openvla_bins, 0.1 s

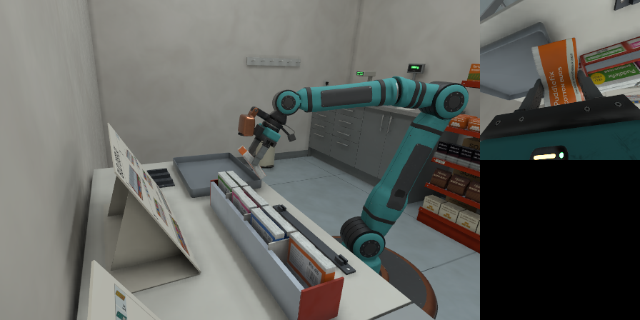R 43 -6 1023, -51 85 15, 28 33 -90, 64. Base. Camera 455, 3 -94 -33

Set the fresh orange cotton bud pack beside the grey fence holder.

131 131 123 126 136 141 148 128 128 128
